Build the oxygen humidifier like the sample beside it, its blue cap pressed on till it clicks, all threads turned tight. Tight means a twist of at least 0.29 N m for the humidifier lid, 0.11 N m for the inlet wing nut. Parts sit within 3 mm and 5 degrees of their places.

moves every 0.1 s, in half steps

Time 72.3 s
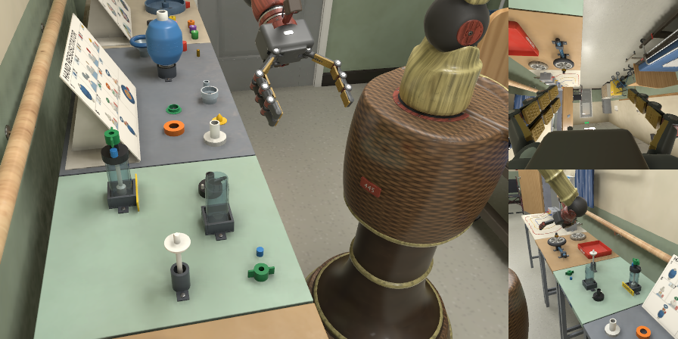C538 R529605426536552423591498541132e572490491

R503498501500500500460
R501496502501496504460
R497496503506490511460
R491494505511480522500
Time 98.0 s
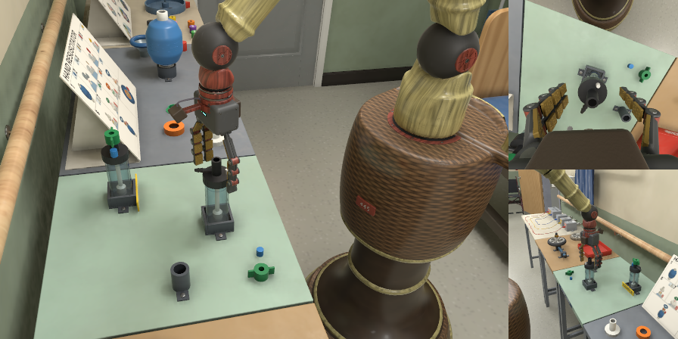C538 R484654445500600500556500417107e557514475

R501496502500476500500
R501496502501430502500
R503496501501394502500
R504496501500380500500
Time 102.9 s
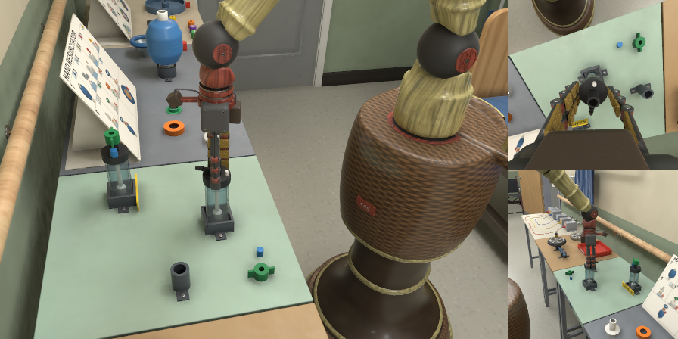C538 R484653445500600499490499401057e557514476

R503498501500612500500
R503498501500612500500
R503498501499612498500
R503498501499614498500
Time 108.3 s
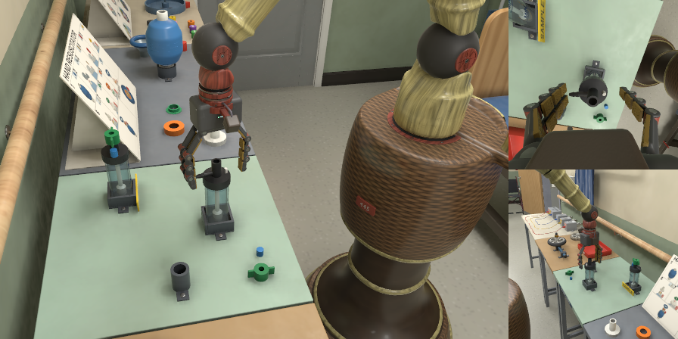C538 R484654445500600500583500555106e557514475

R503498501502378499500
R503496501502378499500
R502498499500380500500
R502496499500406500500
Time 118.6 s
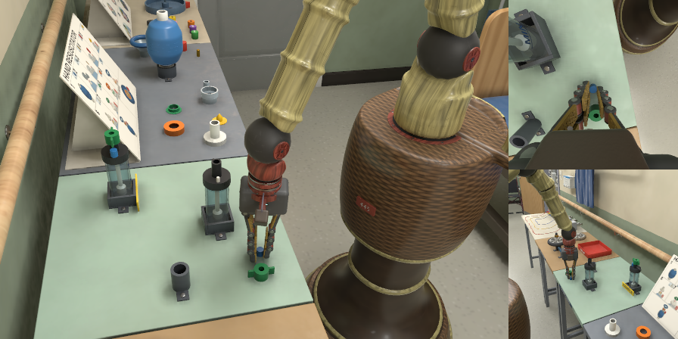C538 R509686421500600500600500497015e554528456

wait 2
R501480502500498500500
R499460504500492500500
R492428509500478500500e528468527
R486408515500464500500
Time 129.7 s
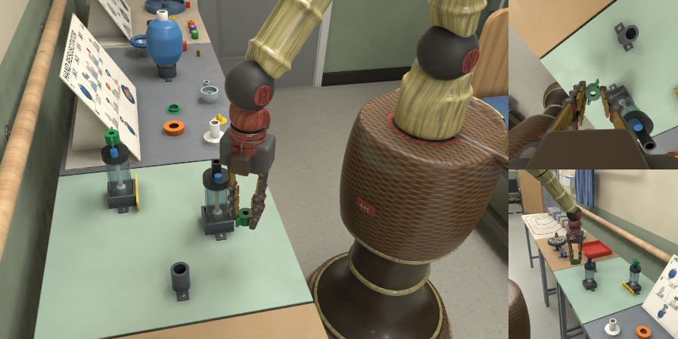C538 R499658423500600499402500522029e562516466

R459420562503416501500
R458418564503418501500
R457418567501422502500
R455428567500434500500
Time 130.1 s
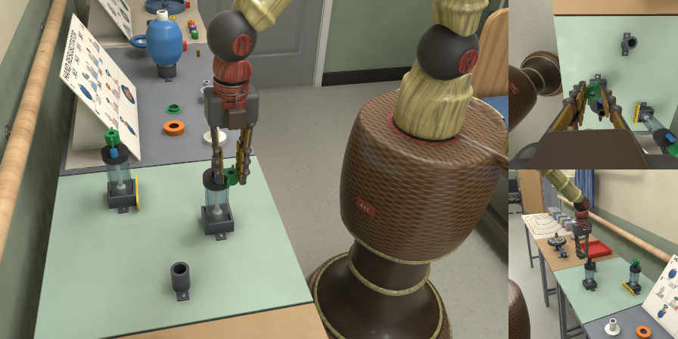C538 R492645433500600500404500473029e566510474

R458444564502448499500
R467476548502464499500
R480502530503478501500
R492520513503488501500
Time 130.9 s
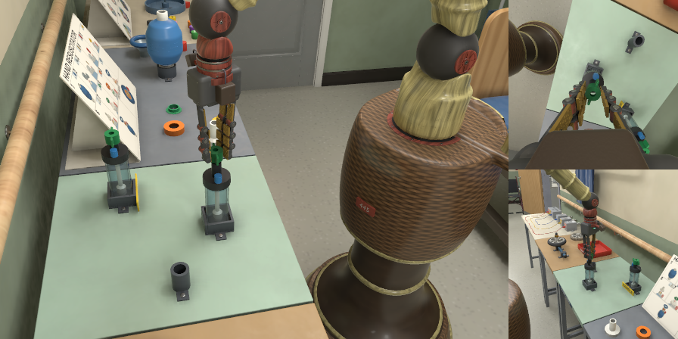C538 R484640445500600500420500440029e564510478

hold
hold
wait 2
R502496499
hold
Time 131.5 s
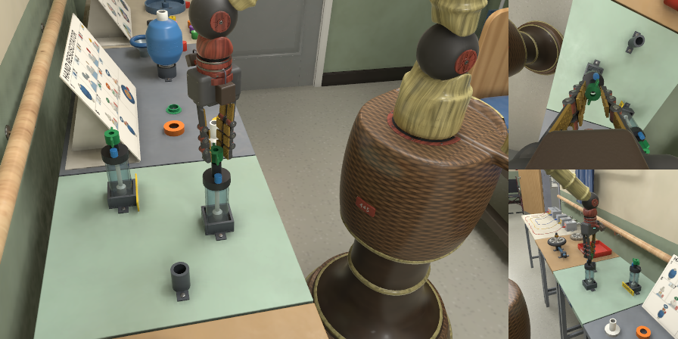C538 R484640445500600500420500440029e564510478

hold
hold
R503500501
R503502501500498500500
R503504501
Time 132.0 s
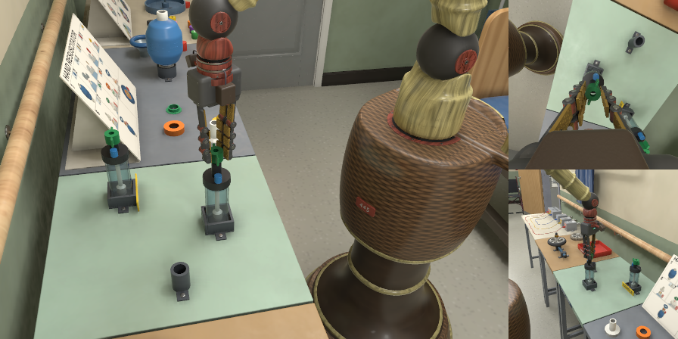C538 R484640445500600500421500439029e563510478

R503506501
R503506501
R503506501
R503506501
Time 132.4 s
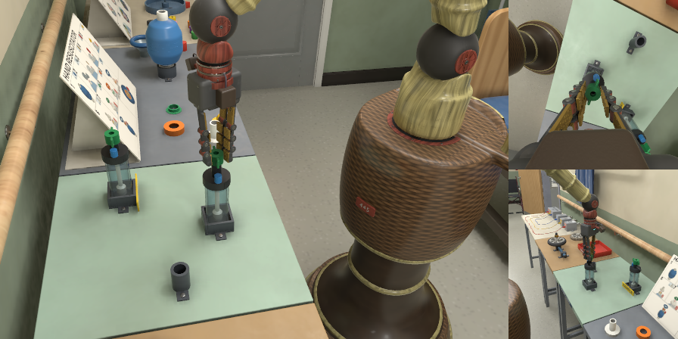C538 R484642445500600500421500439029e563510478

R503510501
R501512502
R500506500
R501506502
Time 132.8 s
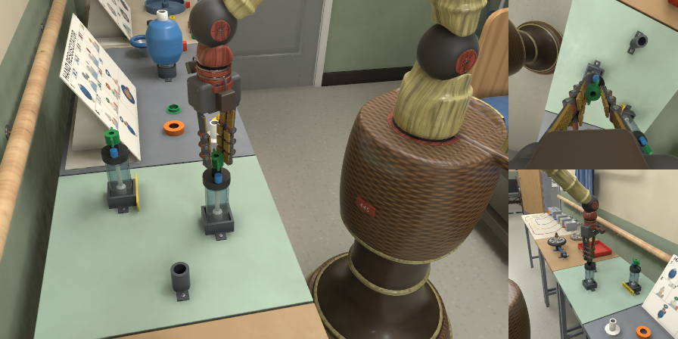C538 R484643445501600500421501439029e562511477

hold
hold
R501506502501544502500
R501506502499588503500
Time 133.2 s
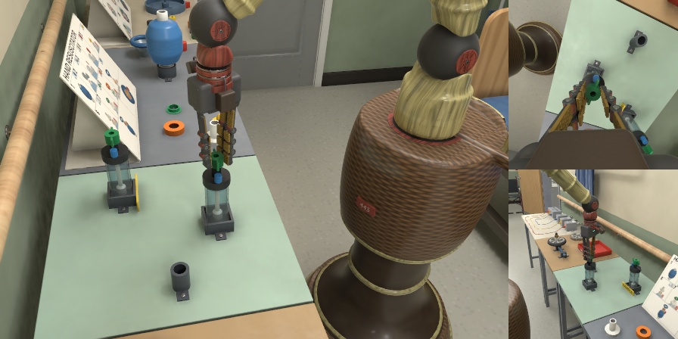C538 R484643445501600500420501440029e561511477

R503504503498614501500
R503504501498616501500
R501502502500616500500
R501502502500616500500
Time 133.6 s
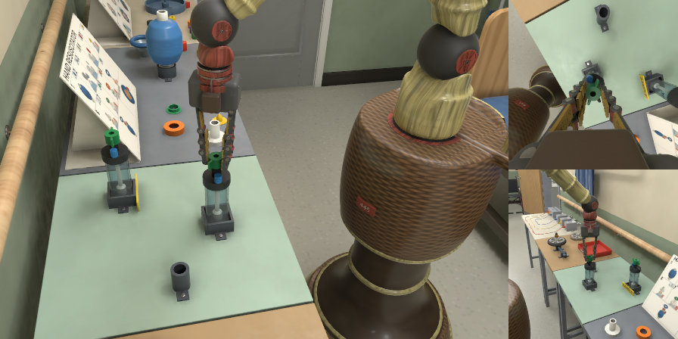C538 R484643445500600500401500511029e562511477

R501500502498616501500
R503500501498618501500
R503500501498618501500
R503498501498616501500
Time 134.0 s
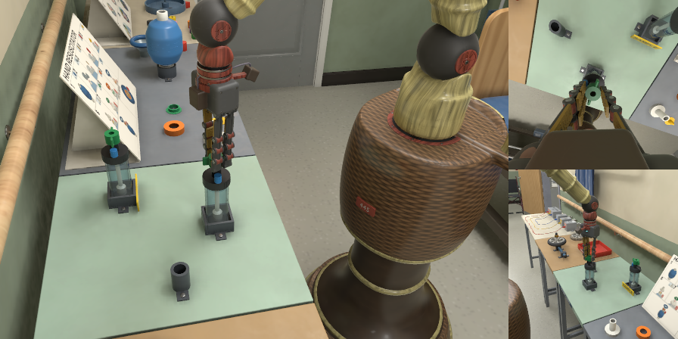C538 R484643445500600500447500585029e562511477

R503498501498616501500
R503498501498616501500
R503498501498616501500
R500498500498616501500
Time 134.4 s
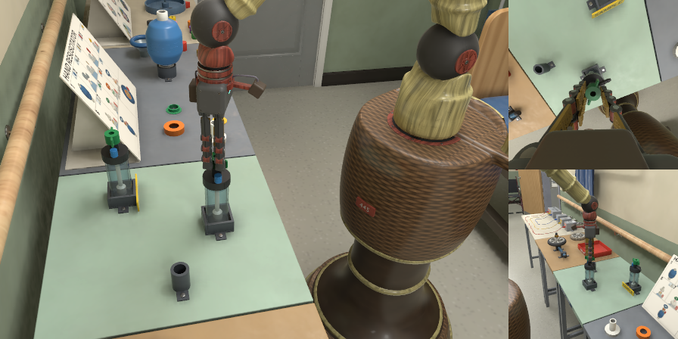C538 R484643445500600501524499597029e562511477

R500498500498616501500
R500498500498614501500
R500498500496614501500
R501498502496616501500
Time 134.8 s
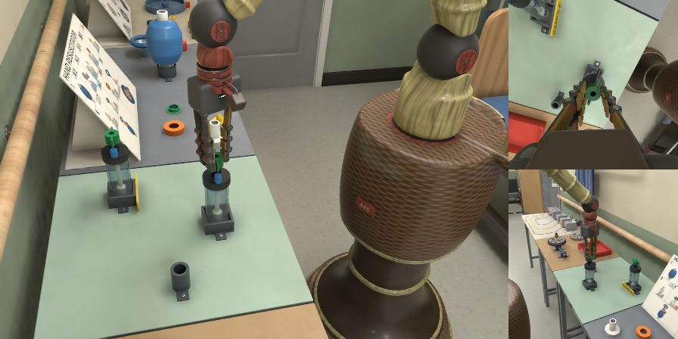C538 R484643445501600501586499551029e562511477

R503498501499616503500
R502498499499614503500
R500498500498614501500
R500498500498616501500
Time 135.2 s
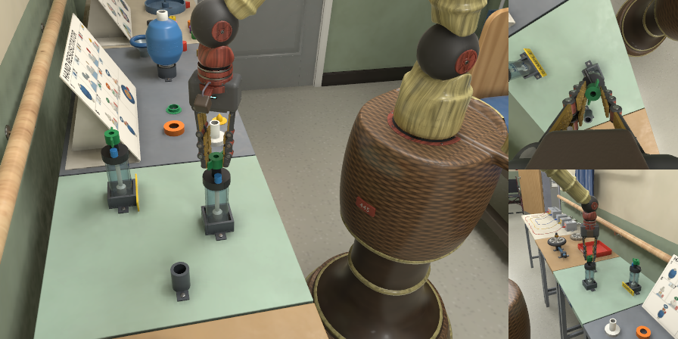C538 R484644445500600500597500474029e562511477

R501498502498616501500
R501498502501608502500
R501498502501570502500
R501498502500530500500
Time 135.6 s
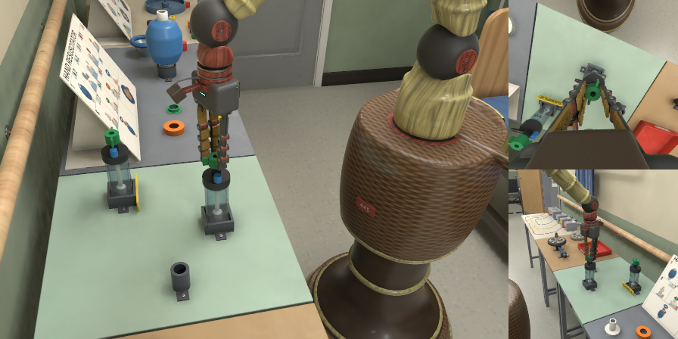C538 R484644445500600500558500418029e562511477

hold
hold
R503498501
R503498501501500502537
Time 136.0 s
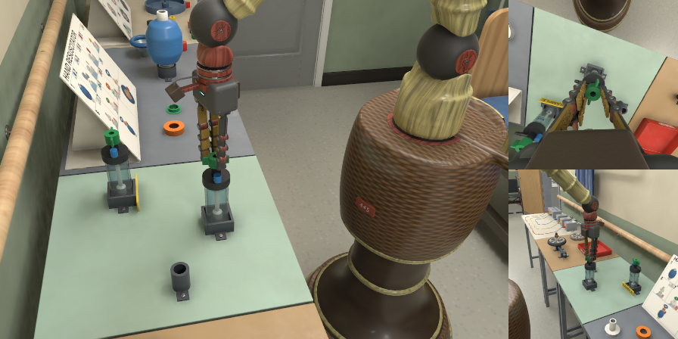C538 R484644445500600500556500417029e562511478

hold
hold
hold
hold
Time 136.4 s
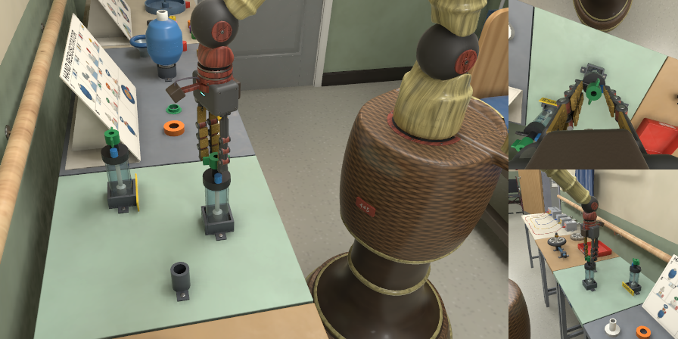C538 R484644445500600500556500417048e562511477

hold
hold
hold
hold
hold
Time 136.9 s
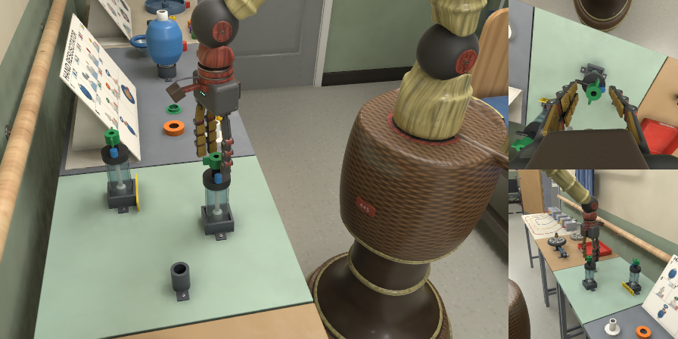C538 R484644445500600500556500417066e562511478

R502496499500474500500
R502496499500430500500
R503496501500394500500
R503498501500382500500
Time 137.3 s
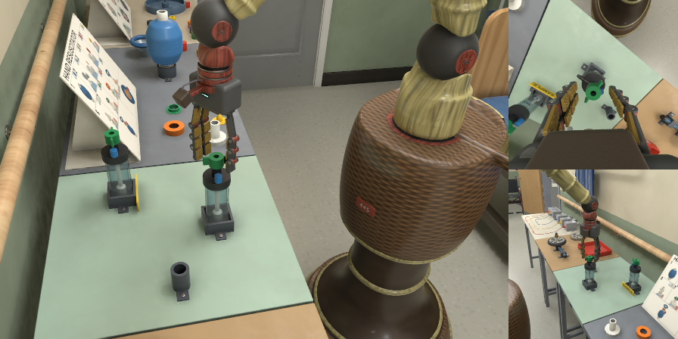C538 R484644445500600500584500446066e562511477

R503498501500380500500
R501496502500378500500
R501496502501378502500
R503496501501380502500
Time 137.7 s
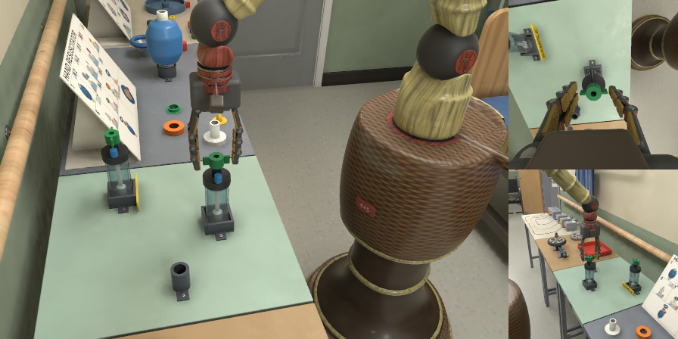C538 R484644445500600500597500526066e562511478

R504496501500380500500
R503496501502380499500
R501498502500378500500
R501498502501378502500
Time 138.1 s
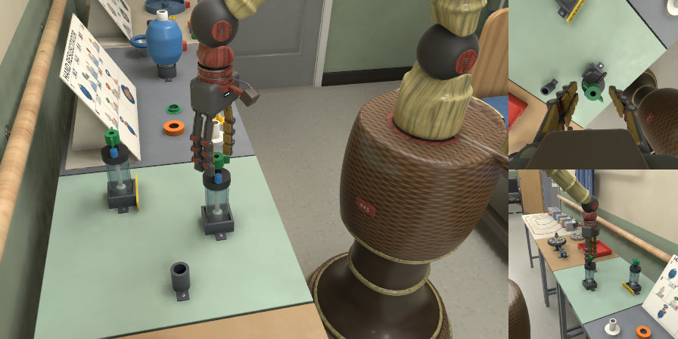C538 R484644445500600500545500589066e562511478

R503496501501380502500
R503496501501380502500
R503496501502380499500
R503498501502380499500
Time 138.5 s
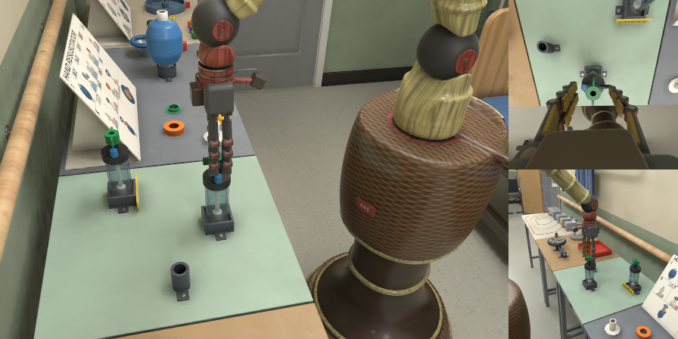C538 R484643445500600500464500593066e562511478

R502498499500380500500
R502496499500378500500
R501496502501378502500
R501496502501380502500
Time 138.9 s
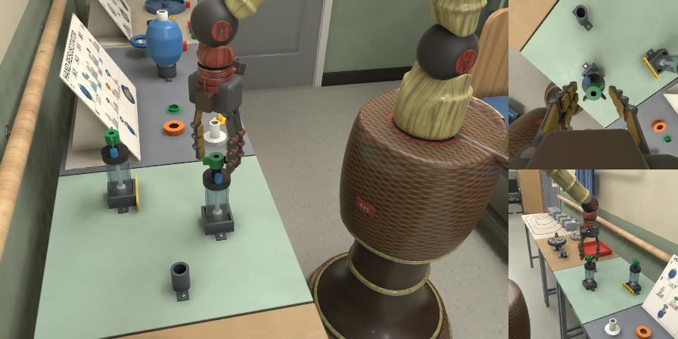C538 R484643445500600500406500535066e562511477

R503496501500380500500
R503496501500380500500
R503496501501380502500
R503498501501380502500
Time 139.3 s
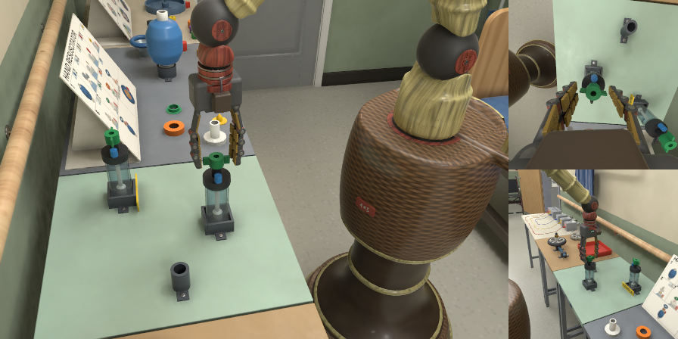C538 R484643445500600500407500464066e562510478

R503496501500378500500
R503498501502378499500
R502496499501380502500
R502496499501380502500
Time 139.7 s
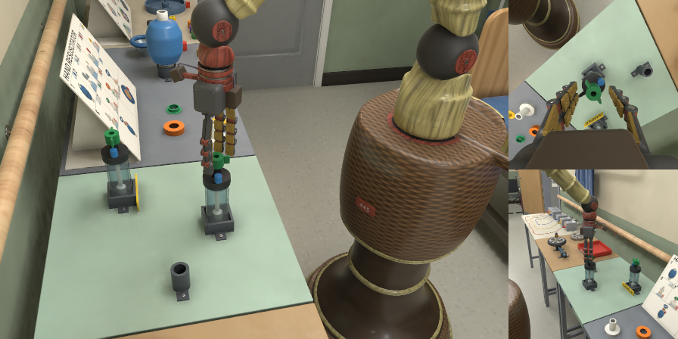C538 R484643445500600500465500407066e562510477

R503496501500404500500
R503498501500448500500
R503498501
hold
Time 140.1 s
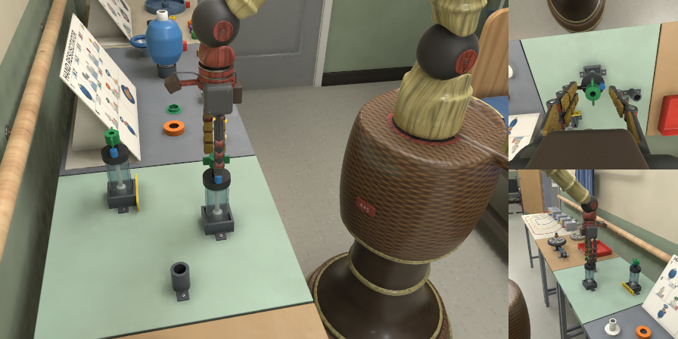C538 R484643445500600500518500402066e563510478

hold
hold
R501496502500500500460
R501496502500500500460
R501498502500500500460
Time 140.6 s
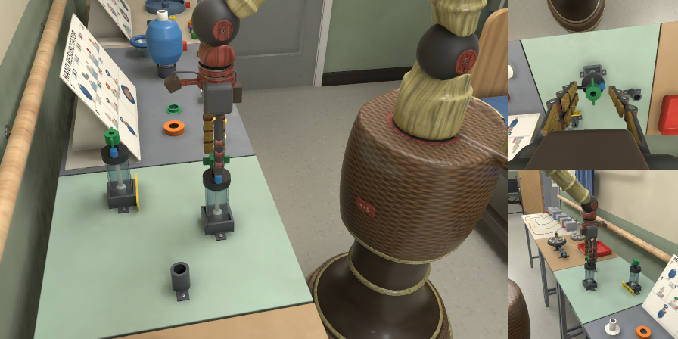C538 R484643445500600500518500402064e563510478

R503498501
R503498501500500500460
R502496499500500500460
R502496499500500500460
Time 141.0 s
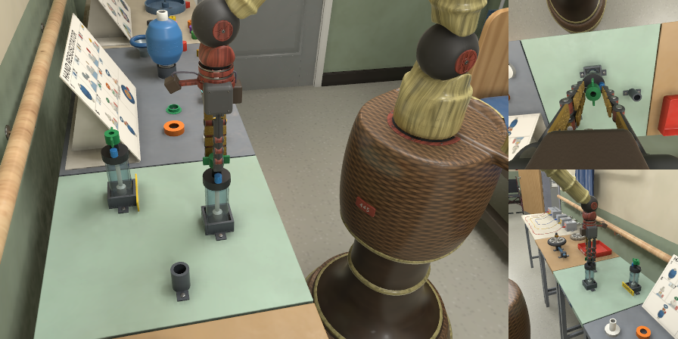C538 R484643445500600500518500402032e562510478

R503496501500500500464
hold
hold
R501496502500508500500
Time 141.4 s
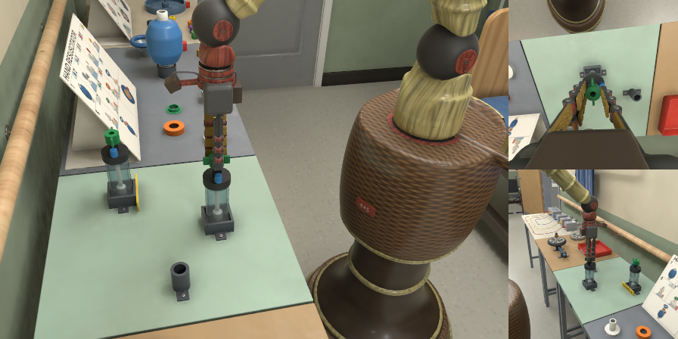C538 R485643445500600500517500402029e563510478

R501496502500544500500
R503496501500584500500
R503496501500608500500
R503498501500612500500
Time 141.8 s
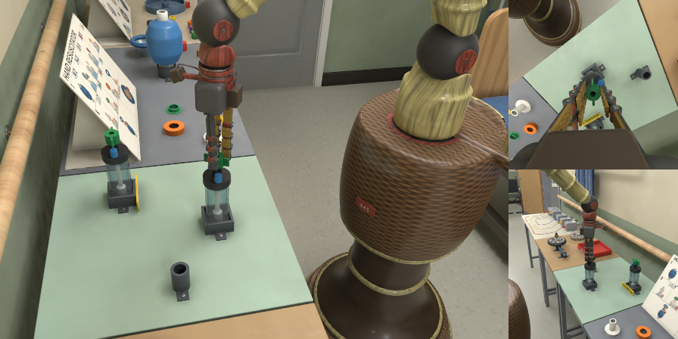C538 R484643445500600500461500408029e563510478

R502498499500612500500
R502498499500612500500
R503498501499612498500
R501498502499614498500
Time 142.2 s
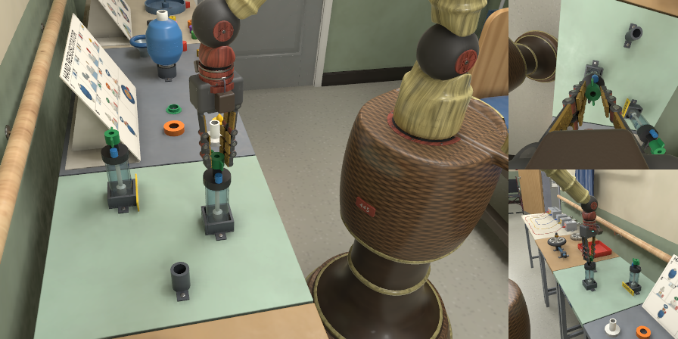C538 R484643445500600500408500461029e562510477

R501498502499614498500
R503498501500614500500
R503498501500612500500
R503498501500612500500
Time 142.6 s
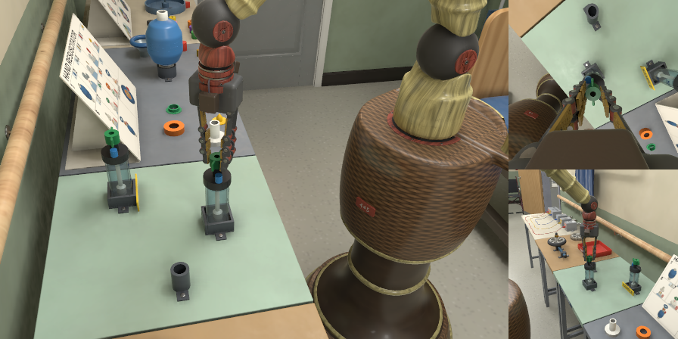C538 R484643445500600500407500538029e562510477

R503498501497612499500
R503498501497614499500
R503498501499614498500
R503498501499614498500
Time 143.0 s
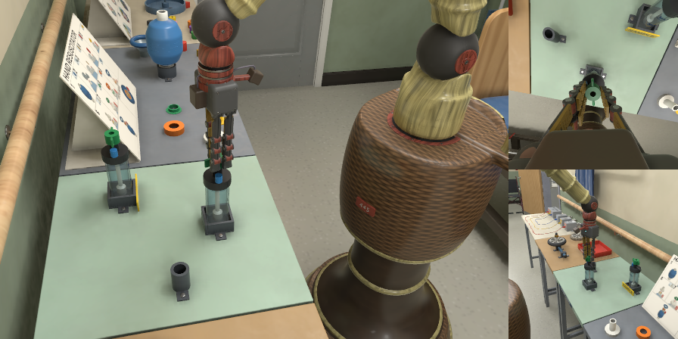C538 R484643445500600500461500592029e562510477

R503498501498612501500
R503498501498612501500
R502498499498612501500
R502498499499614498500
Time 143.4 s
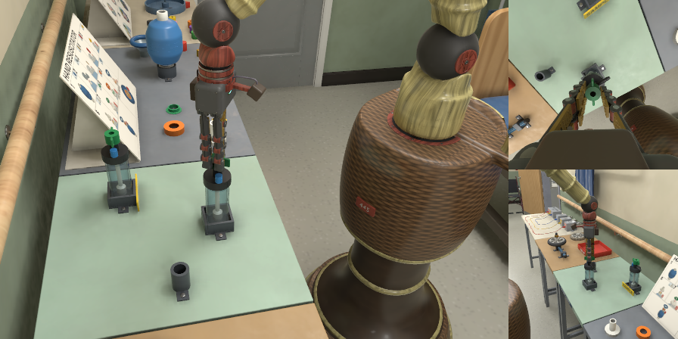C538 R484643445500600500537500593029e562510477

R502498499497614499500
R503498501498614501500
R503498501498612501500
R503498501500612500500
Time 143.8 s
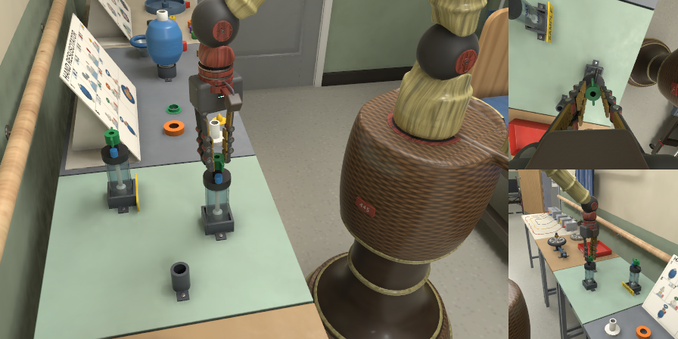C538 R484643445500600500587500549029e562510478

R502498499500612500500
R502498499500614500500
R503498501498614501500
R503498501498614501500
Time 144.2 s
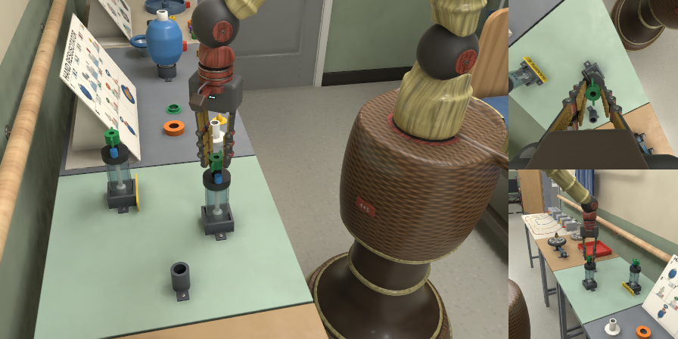C538 R484644445500600500593500463029e562510477

R503498501500612500500
R503498501500606500500
R501498502500570500500
hold
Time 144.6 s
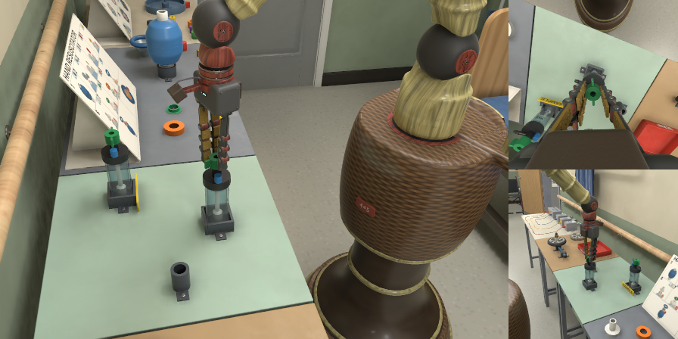C538 R484644445500600500558500418029e562510477

hold
R503496501500500500500
hold
R502496499500500500537
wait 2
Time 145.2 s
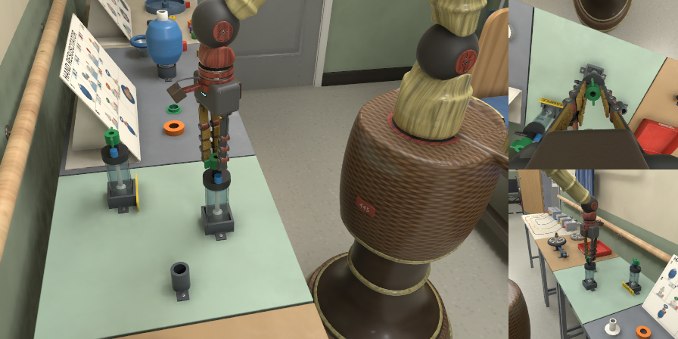C538 R484644445500600500556500417029e562510477

hold
hold
R501498502
hold
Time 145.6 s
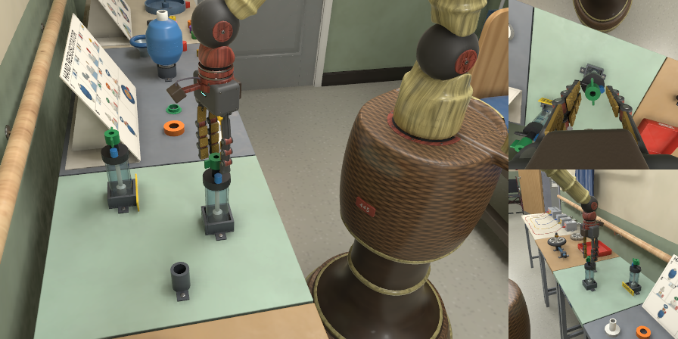C538 R484644445500600500556500417058e562510477

hold
R503496501
hold
R503496501500474500500
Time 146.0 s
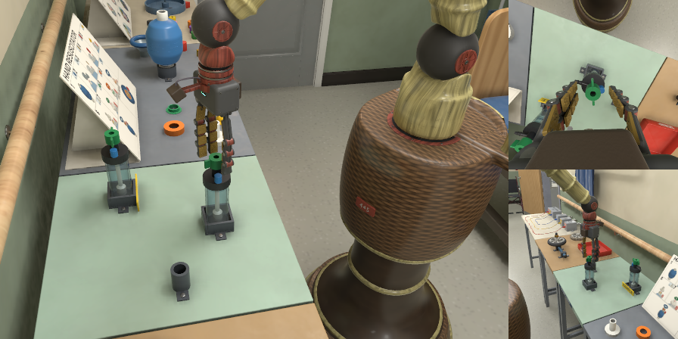C538 R484644445500600500557500418066e562510477

R503498501500426500500
R503498501501388502500
R503496501501374502500
R503496501500372500500
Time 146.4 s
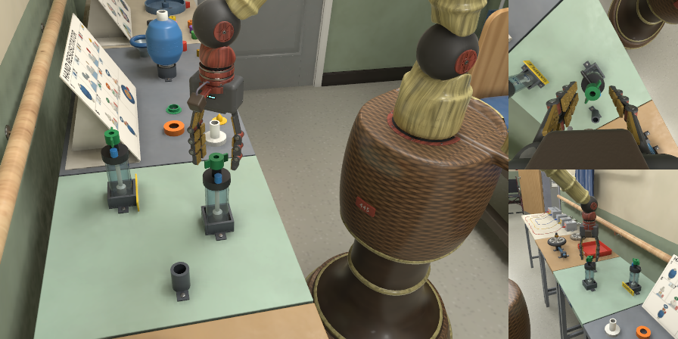C538 R485644445500600500595500468066e563510478

R503496501500372500500
R501498502500372500500
R503496501501370502500
R503496501503370501500
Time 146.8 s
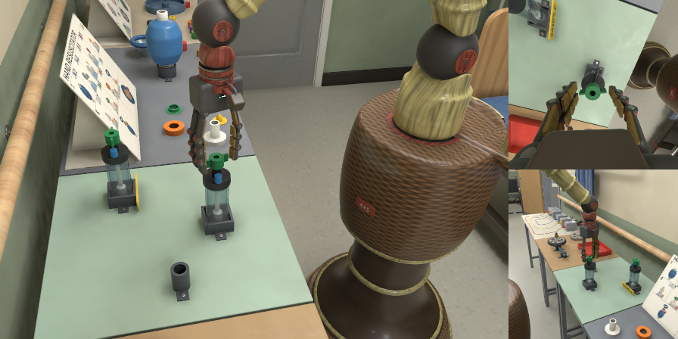C538 R484644445500600500585500553066e562510478

R503496501502372499500
R502496499502372499500
R501498502500372500500
R503496501500372500500
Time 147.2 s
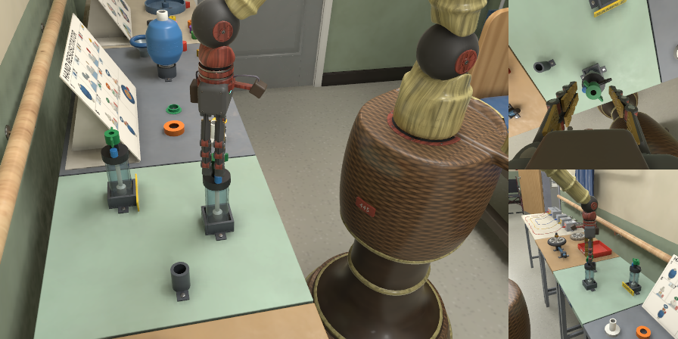C538 R485644445500600500501500600066e562510477

R503496501500372500500
R503496501500372500500
R501498502501372502500
R501498502501398502500
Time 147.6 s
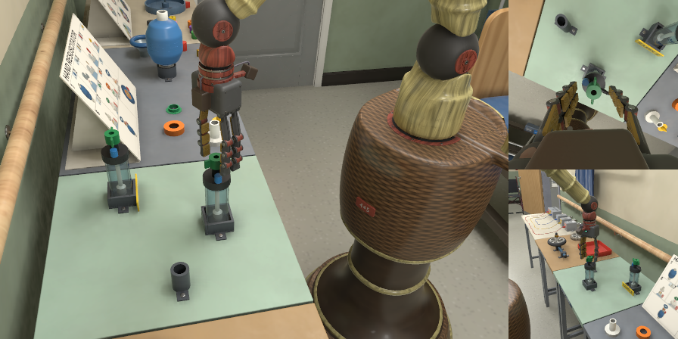C538 R485644445500600500423500564066e562510478

R502496499500446500500
R503496501500484500500
hold
R503498501
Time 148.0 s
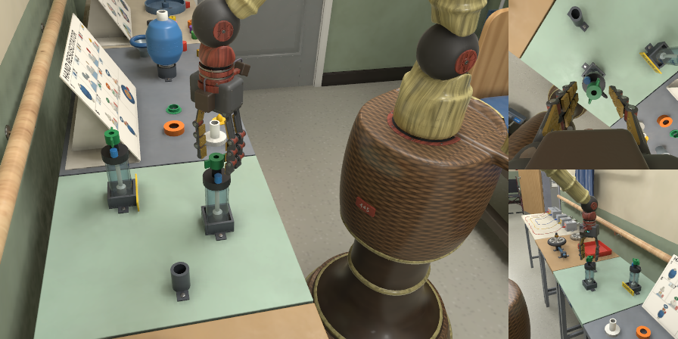C538 R485643445500600500415500553066e562510478

R503498501500500500460
R503498501500500500460
R503496501500500500460
hold
hold
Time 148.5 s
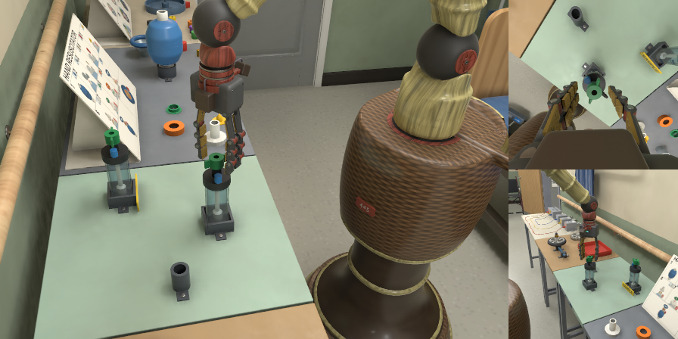C538 R485643445500600500415500553064e563510478

R500498500500500500460
R500498500500500500460
R501498502500500500460
R503496501500500500460
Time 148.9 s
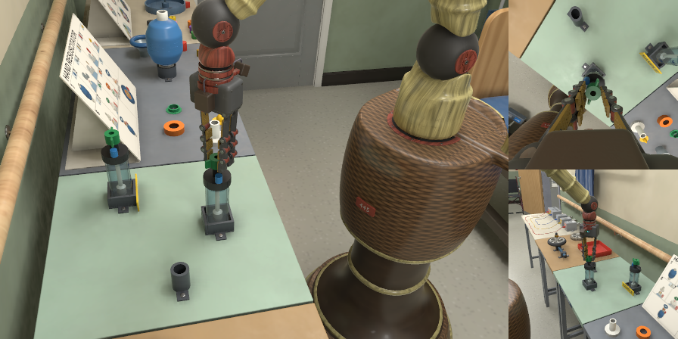C538 R485644445500600500415500553030e562510477

hold
hold
hold
R503496501500508500500
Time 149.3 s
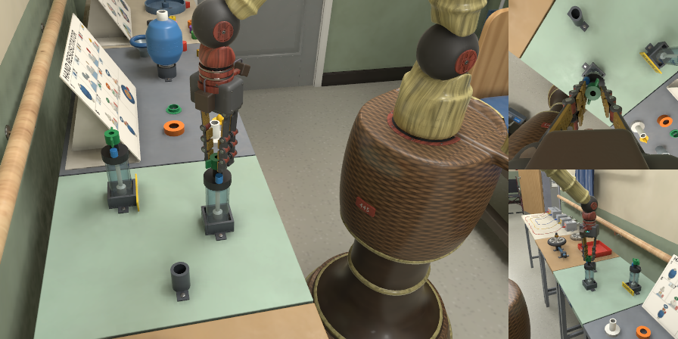C538 R485644445500600500415500553029e562510477

R503496501500544500500
R503496501498586501500
R503496501498610501500
R501496502499614498500
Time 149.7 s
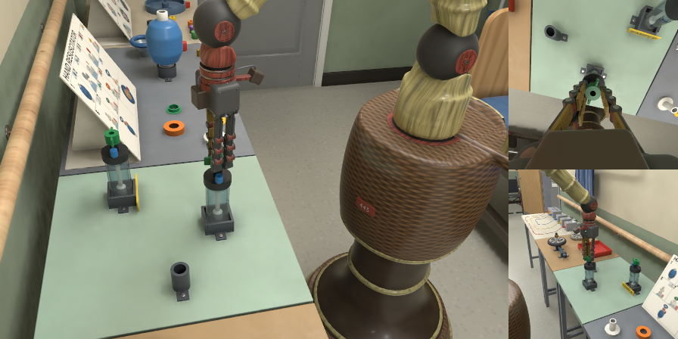C538 R485644445500600500449500586029e563510478

R501496502499614498500
R501496502499614498500
R503496501500614500500
R503496501500614500500
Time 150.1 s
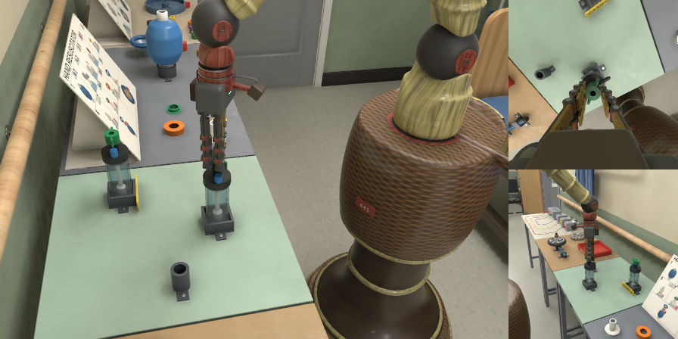C538 R485644445500600500535500594029e562510478

R503496501500614500500
R503496501500614500500
R503496501500614500500
R503498501500614500500
